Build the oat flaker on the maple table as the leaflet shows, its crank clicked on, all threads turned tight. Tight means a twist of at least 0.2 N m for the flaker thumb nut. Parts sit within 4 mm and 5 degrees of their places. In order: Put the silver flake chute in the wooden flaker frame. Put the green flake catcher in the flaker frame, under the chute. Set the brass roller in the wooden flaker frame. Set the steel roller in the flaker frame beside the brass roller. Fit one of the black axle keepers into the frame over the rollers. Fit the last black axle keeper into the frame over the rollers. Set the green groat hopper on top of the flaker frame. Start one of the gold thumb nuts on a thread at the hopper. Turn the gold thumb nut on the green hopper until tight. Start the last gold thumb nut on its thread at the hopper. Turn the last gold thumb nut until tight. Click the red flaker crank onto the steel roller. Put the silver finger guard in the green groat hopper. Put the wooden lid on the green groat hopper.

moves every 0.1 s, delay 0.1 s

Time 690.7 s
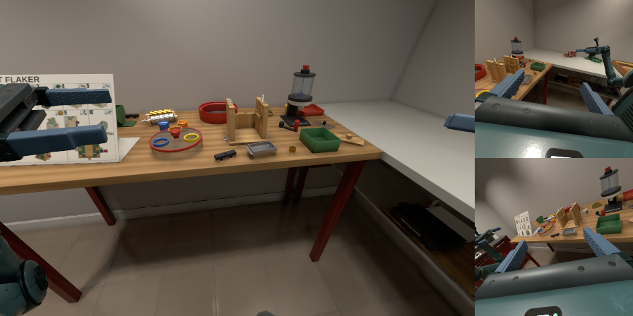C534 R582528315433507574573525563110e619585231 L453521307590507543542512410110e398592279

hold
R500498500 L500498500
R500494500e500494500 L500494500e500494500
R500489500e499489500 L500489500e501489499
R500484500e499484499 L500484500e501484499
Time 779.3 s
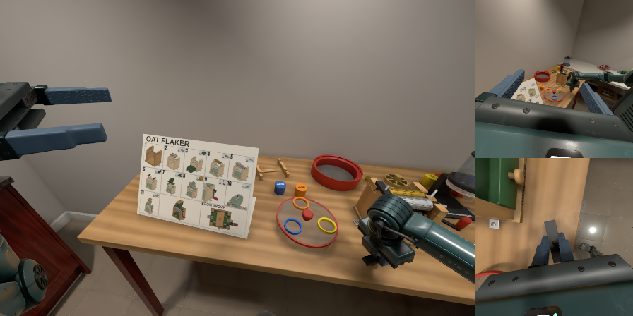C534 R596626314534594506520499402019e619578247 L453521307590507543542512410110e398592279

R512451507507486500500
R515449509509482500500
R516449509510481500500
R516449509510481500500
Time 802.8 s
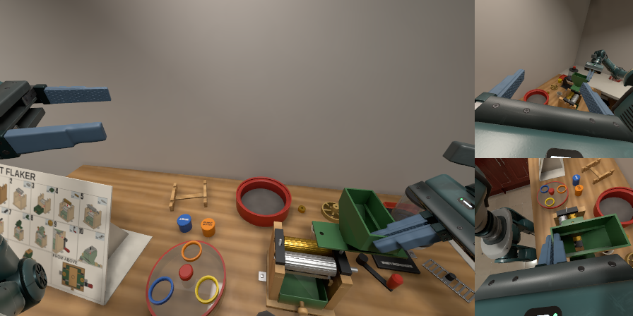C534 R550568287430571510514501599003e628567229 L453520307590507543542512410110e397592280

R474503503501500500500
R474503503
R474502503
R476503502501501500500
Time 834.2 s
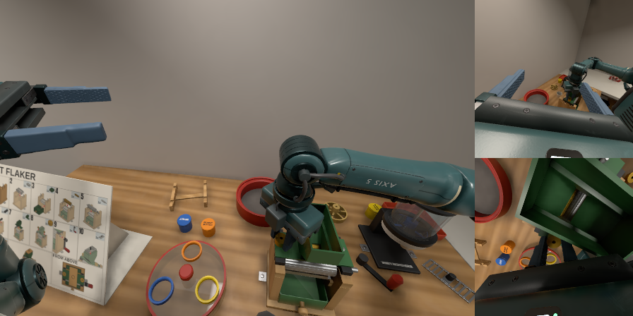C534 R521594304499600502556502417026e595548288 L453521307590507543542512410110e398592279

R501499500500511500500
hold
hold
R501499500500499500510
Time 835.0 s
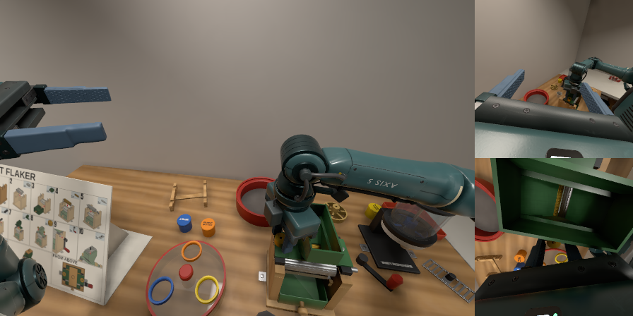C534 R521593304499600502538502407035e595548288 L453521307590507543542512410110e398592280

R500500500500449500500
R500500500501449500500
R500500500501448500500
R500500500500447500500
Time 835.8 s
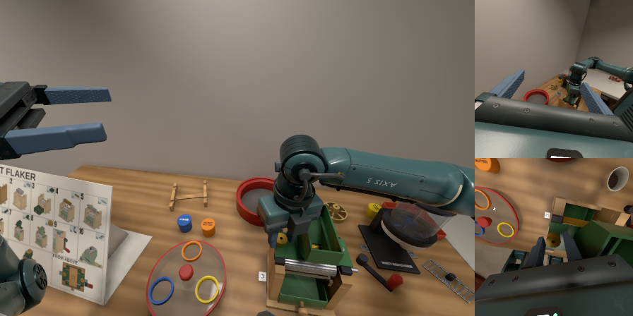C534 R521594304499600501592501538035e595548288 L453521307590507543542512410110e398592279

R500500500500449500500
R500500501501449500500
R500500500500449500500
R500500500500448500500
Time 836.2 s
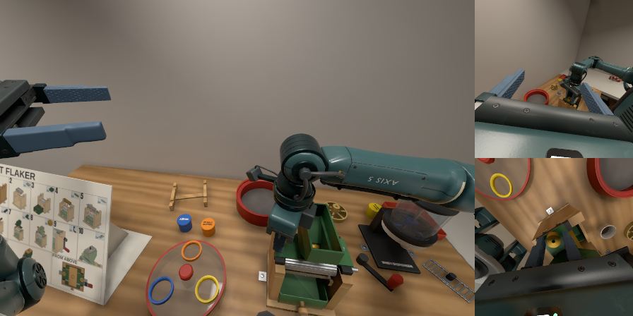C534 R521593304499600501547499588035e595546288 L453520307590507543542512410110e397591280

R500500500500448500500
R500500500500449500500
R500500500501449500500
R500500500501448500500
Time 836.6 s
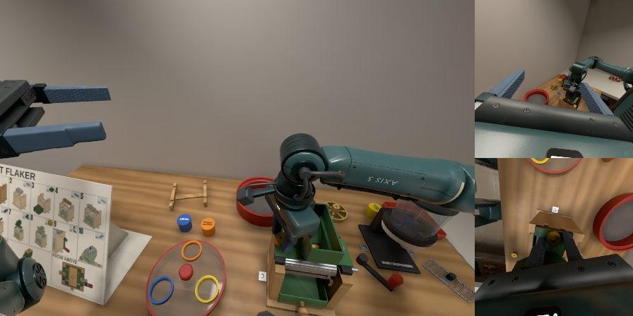C534 R521593304499600501470499595035e595547288 L453520307590507543542512410110e397591280

R500500500500448500500
R500500500500449500500e500497500
R500500500500448500500
R500500500501448500500
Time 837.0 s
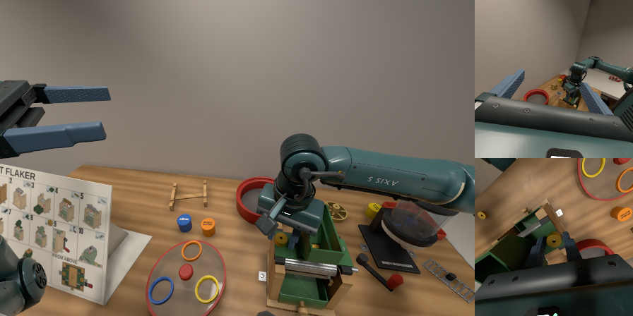C534 R521593304499600501411498545035e595546288 L453520307590507543542512410110e397591280

R500500500501448500500
R500500500500449500500
R500500500500449499500
R500500500501448499500
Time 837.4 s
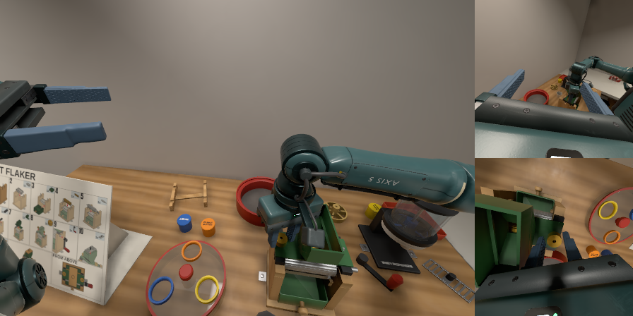C534 R521593304498600501409499459035e595546288 L453520307590507543542512410110e398591280

R500500500501451500478
R500500500500468500500
R500500500500490500500
R501500500500518500500
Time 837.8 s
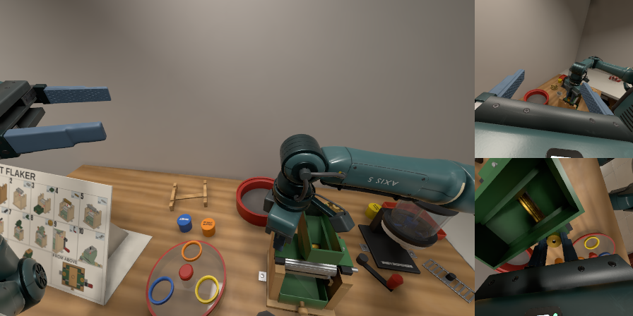C534 R521593304499600501454501411027e595547288 L453520307590507543542512410110e398591280

R501500500500541500500e500496500
R501500500499551500500
R501500500499554500500
R501500500499553500500
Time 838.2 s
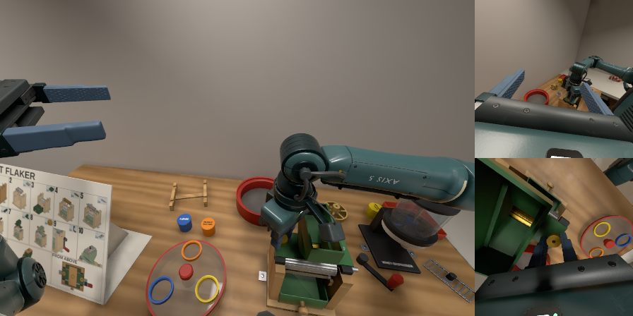C534 R521593304499600502417500444026e595545288 L453520307590507543542512410110e397591280

R501500500499552500500
R501500500499552500500
R501500500500553500500
R501500500500553500500
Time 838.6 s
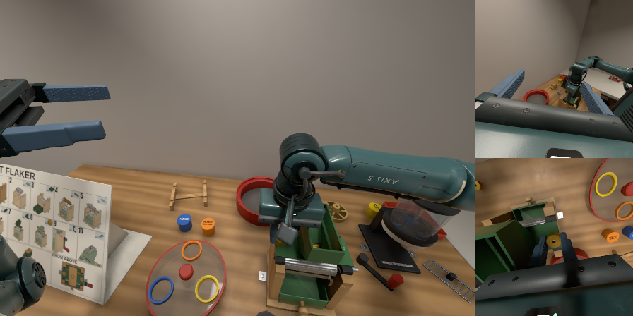C534 R521593304499600501402499520026e595545288 L453520307590507543542512410110e397591280

R501500500500553500500
R501500500500552500500
R501500500500553501500
R501500500499553501500
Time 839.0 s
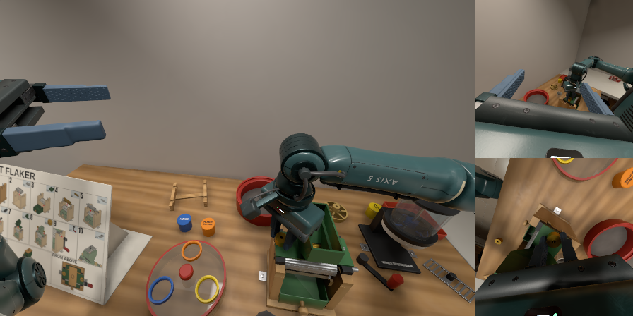C534 R521593304499600501439498579026e595546288 L453520307590507543542512410110e397591280

R501500500499554500500
R501500500499554500500
R501500500499553500500
R501500500499553500500
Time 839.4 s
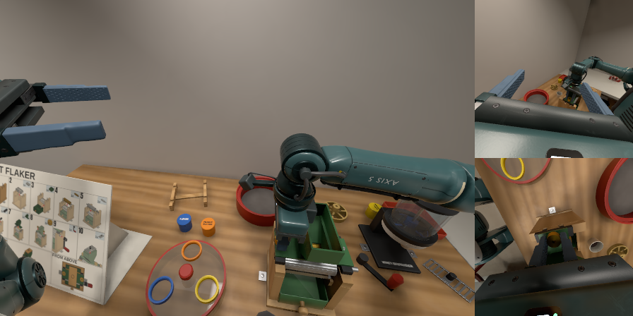C534 R521593304499600502524499597026e595546288 L453520307590507543542512410110e397591280

R501500500499553500500
R501500500499552500500
R501500500499553500500
R501500500499552500500
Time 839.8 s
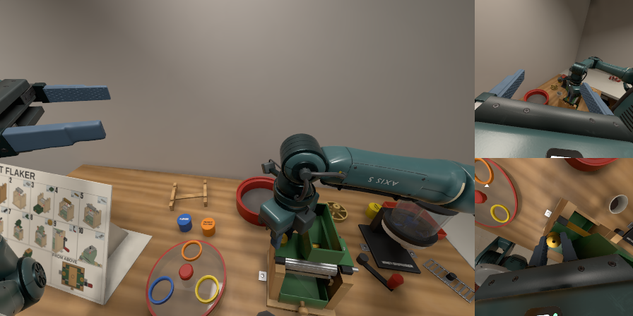C534 R521593304499600502587500550026e595547288 L453520307590507543542512410110e397591280

R501499501499552500500
R501499501499553500500
R501499501500553500500
R501499500500553500500
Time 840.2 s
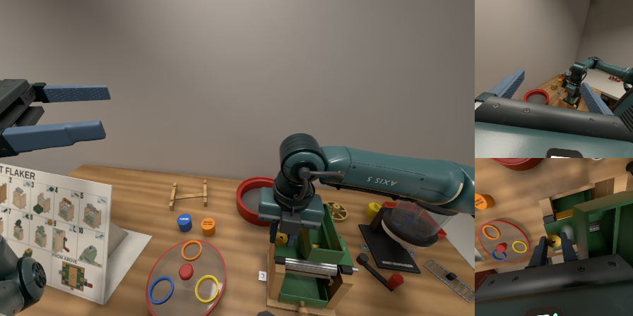C534 R521593304499600501598501482026e595547288 L453520307590507543542512410110e397591280

R501499500500553500500
R501499500500552500500
R501499500500548500500
R501499500500531500500
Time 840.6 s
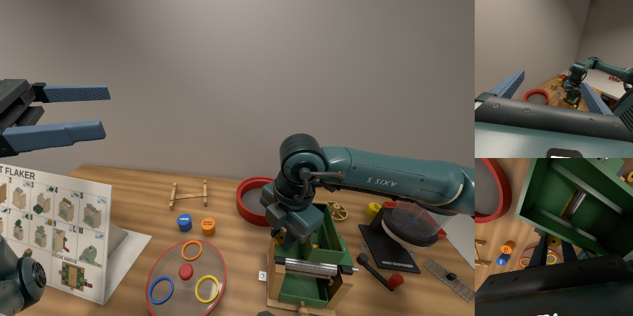C534 R521593304499600501547502412026e595548288 L453520307590507543542512410110e397591280

hold
hold
hold
R501499500500499500510
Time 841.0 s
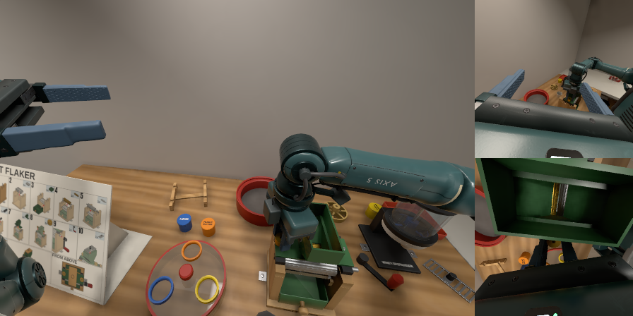C534 R521593304499600502522502402026e595548288 L453520307590507543542512410110e397591280

R501499500500495500509
R501499500500477500500
R500500501500458500500e500495500
R499500501500450500500
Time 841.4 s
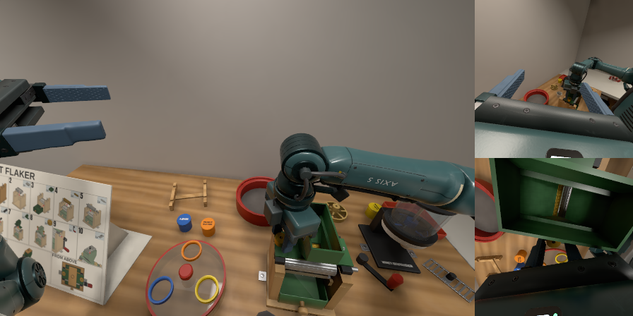C534 R521593304499600501537502407035e595548288 L453520307590507543542512410110e397591280

R500500500500448500500
R500501499500448500500
R500500500501448500500
R500500500501447500500
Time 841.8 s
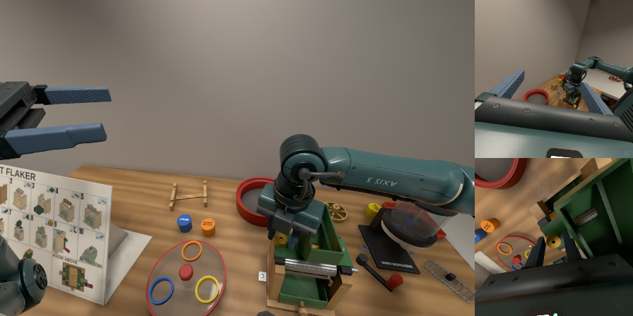C534 R521594304499600501591501460035e595547288 L453521307590507543542512410110e398592279

R500500500500448500500
R500500500500449500500
R500500500500448500500
R500500500500448500500
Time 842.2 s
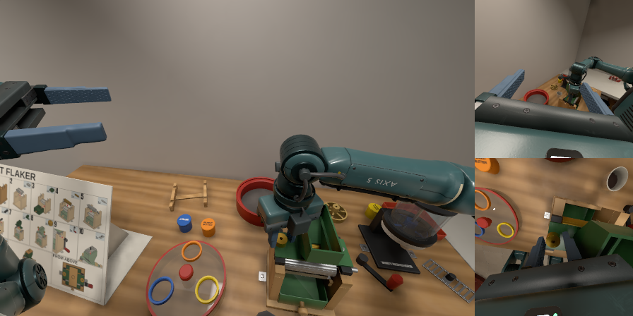C534 R521594304499600501596500528035e595547288 L453521307590507543542512410110e398592280

R500500500500448500500
R500500500501449500500
R500500500501448500500e500495500
R500500500500448500500
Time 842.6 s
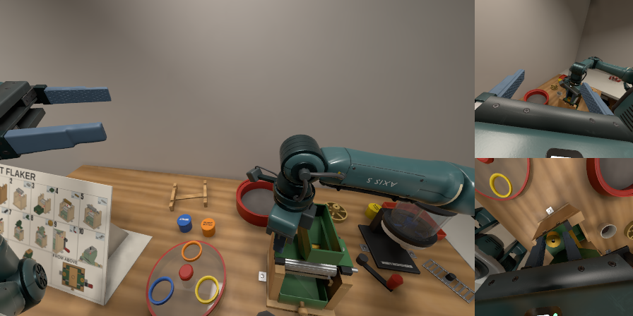C534 R521594304499600501547499588035e595547288 L453521307590507543542512410110e398592280

R500500500500448500500
R500500500500448500500
R500500500500448500500
R500500500500448500500
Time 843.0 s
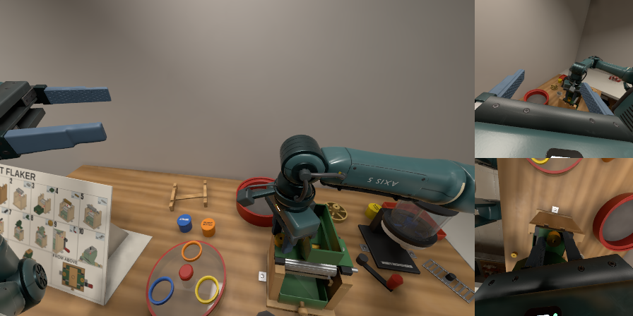C534 R521594304499600501460498592035e595546288 L453521307590507543542512410110e398592280

R500500500500448500500
R500500500500448500500
R500500500500448500500
R500500500501449500500
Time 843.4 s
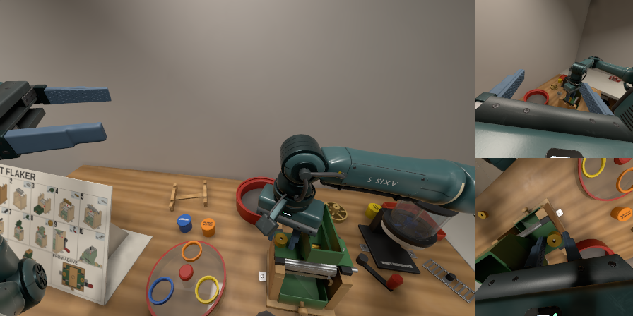C534 R521594304499600501407499536035e595547288 L453521307590507543542512410110e398592280

R500500500501448500500
R500500500500448500500
R500500500500448500500e500497500
R500500500501449500500
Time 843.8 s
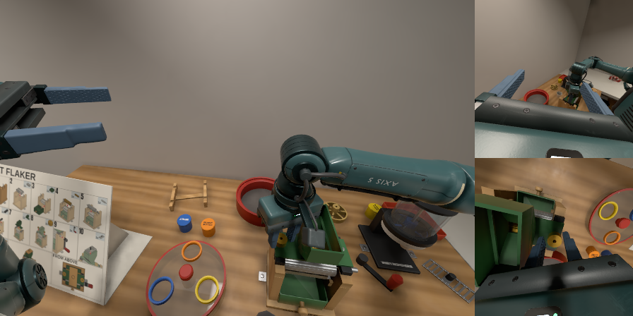C534 R521594304499600501409499458035e595547288 L453521307590507543542512410110e398592280

R500500500501451500478
R500500500500468500500
R500500500500491500500
R500500501500518499500
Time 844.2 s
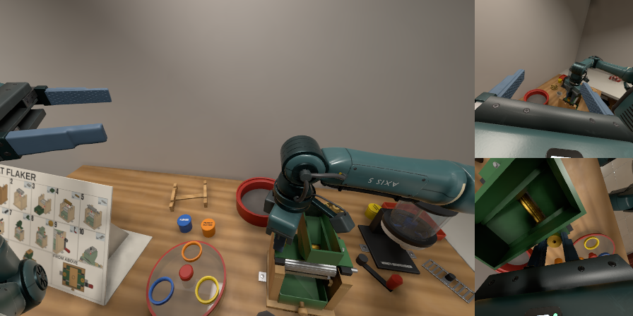C534 R521594304498600501451500413029e595547288 L453521307590507543542512410110e398592279

R500500501500540499500
R500500501500549500500
R501500501500552500500
R501500501500552500500
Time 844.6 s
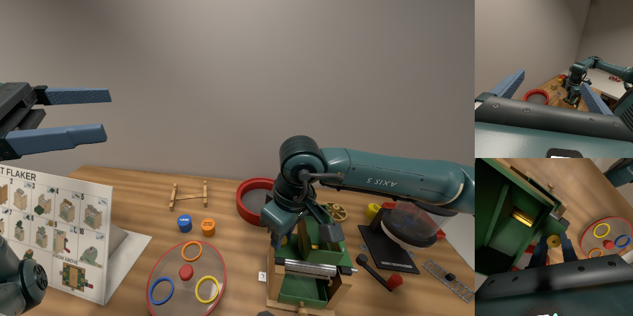C534 R521594304499600501418500442026e595547288 L453521307590507543542512410110e398592279

R501500501500551500500
R501500501500551500500e500498500
R501500501500551500500
R501499501499552500500
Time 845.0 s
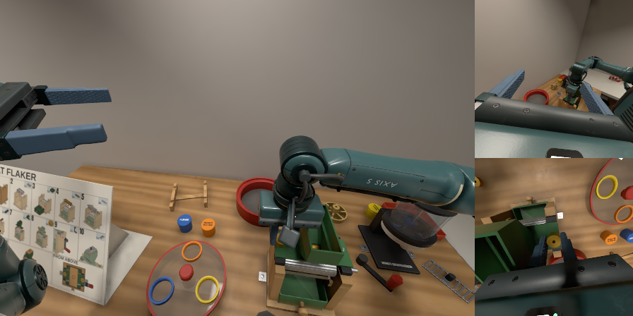C534 R521594304499600501400499506026e595547288 L453521307590507543542512410110e398592279

R501499501499552500500
R501499501500551500500
R501499501500551500500
R501499501500552500500
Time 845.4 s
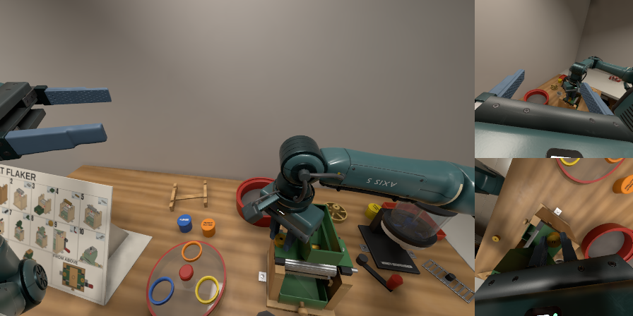C534 R521594304499600501441498581025e595547288 L453521307590507543542512410110e398592279

R501499501500552500500
R501499501500551500500
R501499500499552500500e500498500
R501499500499552500500
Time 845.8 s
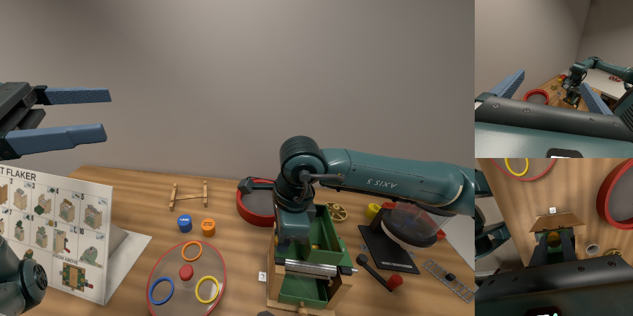C534 R521594304499600502505498600025e595548288 L453521307590507543542512410110e398592279

R501499500499551500500
R501499500499551500500
R501499500499551500500
R501499500500551500500
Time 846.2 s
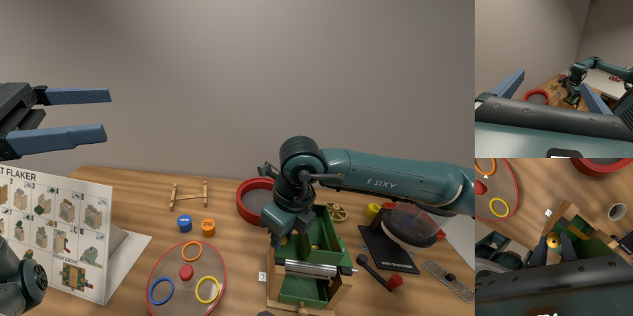C534 R521594304499600501581500559025e595548288 L453521307590507543542512410110e398592279

R501499500500552500500
R501499500499552500500
R501500501499549500500
R501500501500530500500
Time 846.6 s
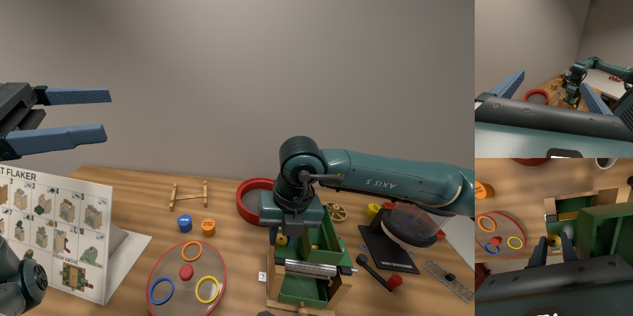C534 R521594304499600501599501486026e595548288 L453521307590507543542512410110e398592279

R501500500500510500500
hold
hold
R501500500500517500500
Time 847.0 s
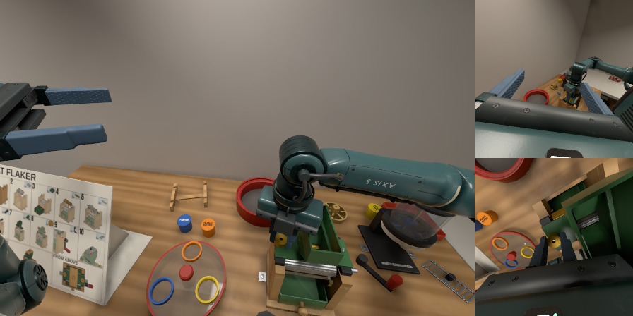C534 R521594304499600501592501461024e595548288 L453521307590507543542512410110e398592279

R501500500500530500500e500498500
R501500500500522500500
hold
hold
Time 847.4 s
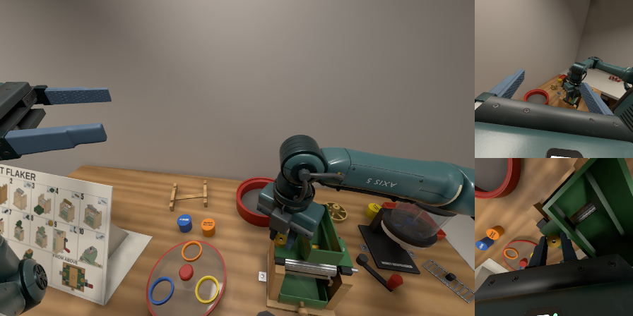C534 R521594304499600501579502438026e595548288 L453521307590507543542512410110e398592279

R500500500500502500509
hold
hold
hold
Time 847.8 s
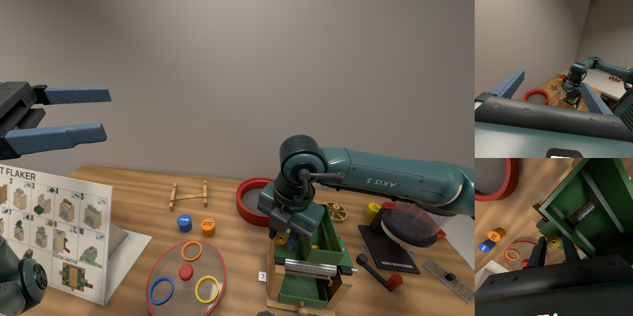C534 R521594304499600501577502437031e595548288 L453521307590507543542512410110e398592279

R500498500
R500490500
R500480500
R498472500
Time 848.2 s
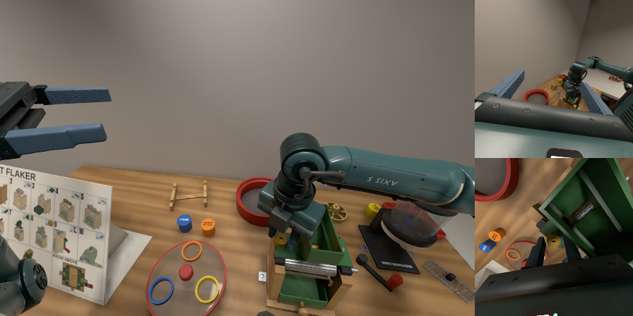C534 R521592304499600501577502436035e595547288 L453521307590507543542512410110e398592279

R495468500500499501500
R490462502501497502500e493473503
R486460506502494503517e491465502
R481466511505488507500e493476501
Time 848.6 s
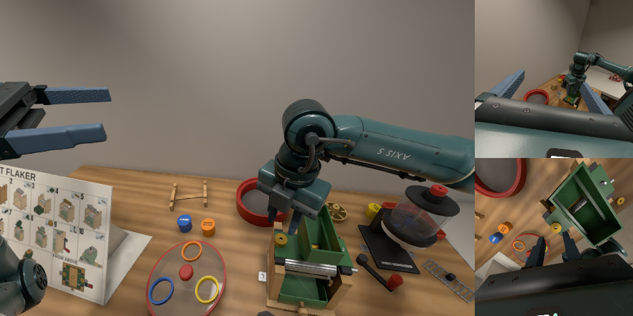C534 R519580304498600502578503437035e593538289 L453521307590507543542512410110e398592279

R478476515507482511500
R477480516509479513500
R477481514509478513500
R477481513509478513500
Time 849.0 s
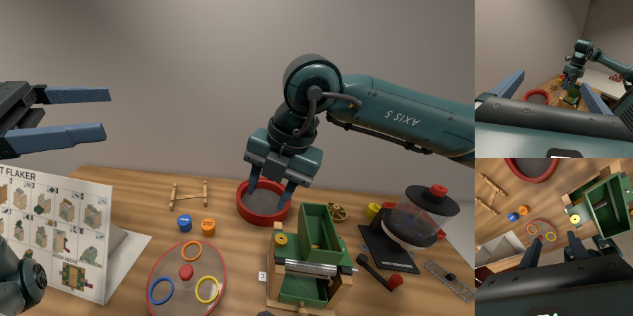C534 R511566309485599508588517456052e590532290 L453521307590507543542512410110e398592280

R477480511509478513500
R476478510510478513500
R477478508509479513500
R482481506508482511500
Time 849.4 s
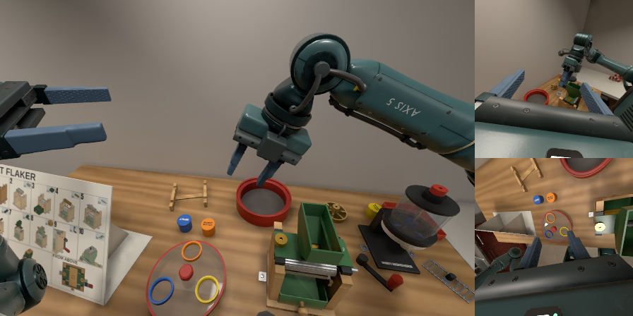C534 R500557314462592512592539491052e589535291 L453521307590507543542512410110e398592280

R488487503506487508500
R493493501503493504500
hold
hold
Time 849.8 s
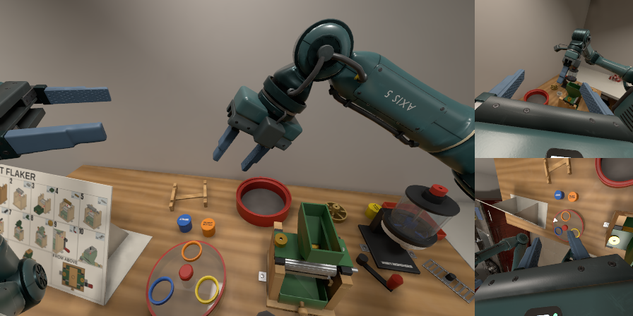C534 R493550316447584511584551518052e587537292 L453521307590507543542512410110e398592279

hold
hold
B495497500
B487491500
B479485500
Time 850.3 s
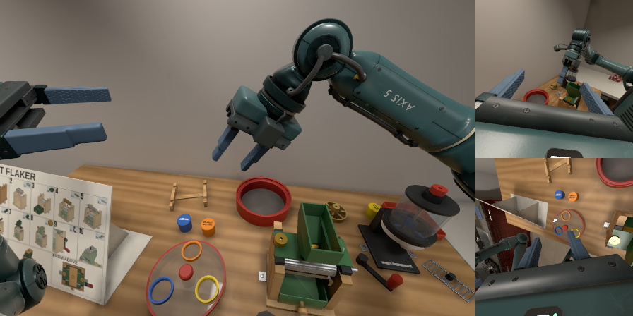C534 R493550316447584510584551518052e587537291 L453521307590507543542512410110e398592279

B471479499
R501499499 B464474499
B458471499
B455468499
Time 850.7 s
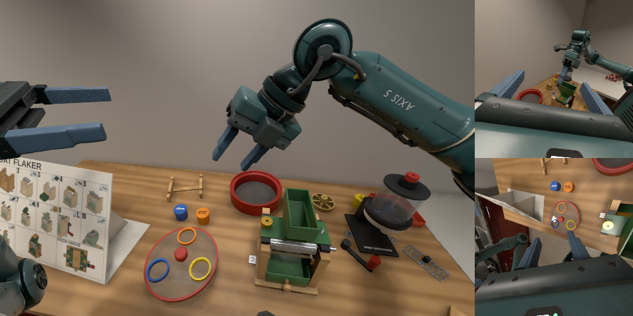C534 R493550316447584510584551518052e587537292 L453521307590507543542512410110e398592279

B452466499
B452466499
B454468499
B457470499
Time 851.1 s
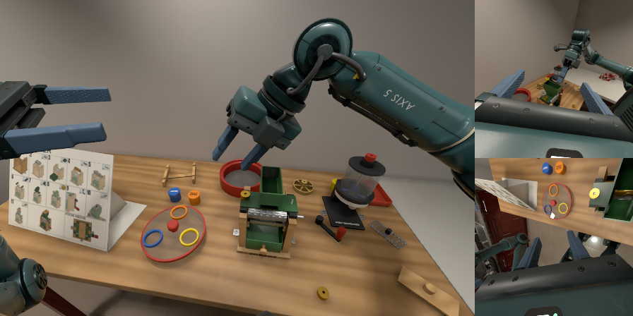C534 R493550317447584510584551518052e588537289 L453521307590507543542512410110e399592277

B461472499
B467476500
B474482500
B482487500
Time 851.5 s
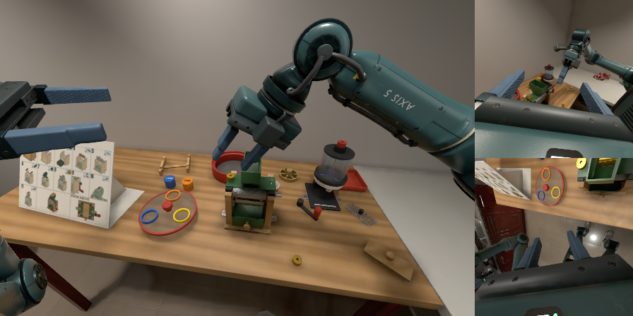C534 R493549317447584511584551518052e587537293 L453520307590507543542512410110e397592280

B491493500
hold
hold
hold
